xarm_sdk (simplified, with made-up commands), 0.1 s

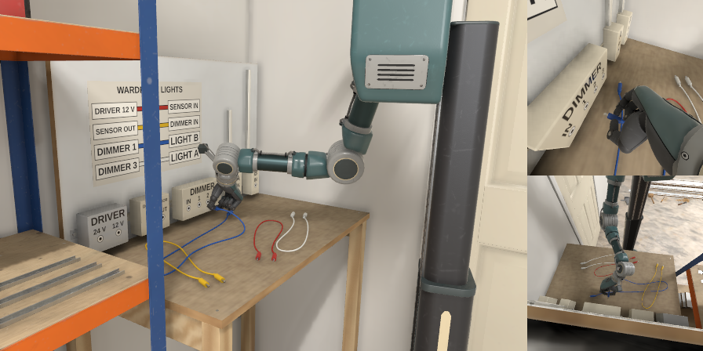R 544 -290 41, 47 5 -88, -24 -96 -18, 1, tips 18 35 106, 18 57 108, 6 44 64, -10 43 57, -21 41 52. Base. Camera 19 924 442, 28 -94 -21, -96 -29 2
arm.set_servo_cartesian([543.7, -289.8, 41.3, -168.6, -26.0, -19.0])
arm.set_gripper_position(6)
arm.move_thumb(17.7, 34.8, 106.1)
arm.move_index(18.4, 56.7, 108.2)
arm.move_middle(6.1, 44.4, 64.2)
arm.move_ring(-10.1, 42.7, 57.0)
arm.move_little(-21.5, 41.2, 51.7)
base.move(0.0, 0.0, 0.0)

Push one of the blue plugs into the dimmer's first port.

arm.set_servo_cartesian([560.9, -296.2, 42.6, -168.5, -25.9, -17.5])
arm.set_gripper_position(0)
arm.move_thumb(18.4, 38.4, 104.6)
arm.move_index(19.0, 52.5, 105.8)
arm.move_middle(6.1, 44.4, 64.5)
arm.move_ring(-10.1, 42.7, 57.6)
arm.move_little(-21.0, 41.1, 51.7)
